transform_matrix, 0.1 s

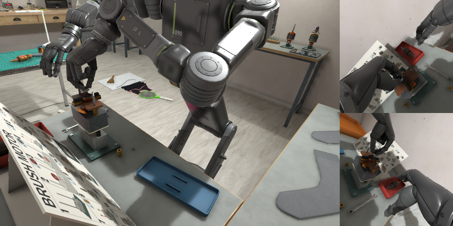R 434 -246 1021, 26 17 -95, 78 54 31, 96, tips 15 -12 123, 21 106 124, 4 106 125, -13 107 122, -29 105 102. L 445 -72 1041, 1 0 -100, -96 26 -1, 4, tips 14 -38 124, 24 -56 125, 6 -56 125, -10 -40 66, -22 -39 60. Base. Camera 694 490 1303, -64 -56 -52, -69 72 6
right matrix: -0.563 0.785 0.258 0.434 0.826 0.535 0.175 -0.246 -0.001 0.312 -0.950 1.021; gripper: 0.096; thumb: 0.015 -0.012 0.123; index: 0.021 0.106 0.124; middle: 0.004 0.106 0.125; ring: -0.013 0.107 0.122; little: -0.029 0.105 0.102
left matrix: -0.262 -0.965 0.015 0.445 -0.965 0.262 0.001 -0.072 -0.004 -0.014 -1.000 1.041; gripper: 0.004; thumb: 0.014 -0.038 0.124; index: 0.024 -0.056 0.125; middle: 0.006 -0.056 0.125; ring: -0.010 -0.040 0.066; little: -0.022 -0.039 0.060
base: 0.000 0.000 0.000

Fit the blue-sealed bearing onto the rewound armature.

right matrix: -0.563 0.785 0.257 0.434 0.826 0.535 0.175 -0.246 0.000 0.311 -0.950 1.021; gripper: 0.095; thumb: 0.015 -0.013 0.123; little: -0.028 0.104 0.102
left matrix: -0.263 -0.965 0.000 0.443 -0.965 0.263 0.010 -0.071 -0.010 0.003 -1.000 1.029; gripper: 0.007; thumb: 0.015 -0.037 0.125; middle: 0.006 -0.063 0.129; little: -0.021 -0.039 0.060
